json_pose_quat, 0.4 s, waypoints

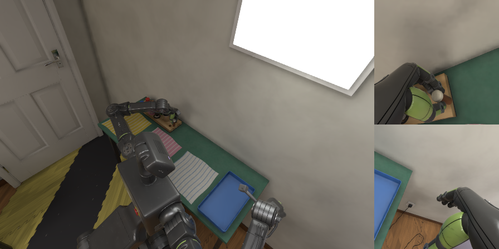R 337 -371 255, 0 0 -100, 100 0 0, 96, tips 15 -12 123, 21 106 124, 4 106 125, -13 107 122, -28 104 102. L 388 393 99, -3 -6 -100, -89 -46 5, 10, tips 15 -30 124, 24 -57 126, 6 -53 125, -10 -43 56, -22 -42 51. Base. Camera -120 -431 1076, 42 55 -72, 83 -56 5
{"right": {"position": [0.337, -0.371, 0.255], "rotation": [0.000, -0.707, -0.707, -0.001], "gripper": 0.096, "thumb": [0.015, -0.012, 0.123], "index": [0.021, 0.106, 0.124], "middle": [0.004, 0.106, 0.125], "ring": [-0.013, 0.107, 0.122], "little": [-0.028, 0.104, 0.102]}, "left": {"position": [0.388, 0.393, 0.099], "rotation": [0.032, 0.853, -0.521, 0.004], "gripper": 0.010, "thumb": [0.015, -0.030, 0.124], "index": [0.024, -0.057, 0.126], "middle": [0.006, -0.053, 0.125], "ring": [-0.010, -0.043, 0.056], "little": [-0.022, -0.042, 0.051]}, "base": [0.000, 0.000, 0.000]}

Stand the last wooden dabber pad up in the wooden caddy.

{"right": {"rotation": [0.001, -0.707, -0.707, 0.000]}, "left": {"position": [0.377, 0.429, 0.090], "rotation": [0.037, 0.861, -0.507, 0.005], "gripper": 0.000, "thumb": [0.016, -0.038, 0.122], "index": [0.022, -0.050, 0.123], "middle": [0.006, -0.052, 0.125], "ring": [-0.011, -0.042, 0.057]}}
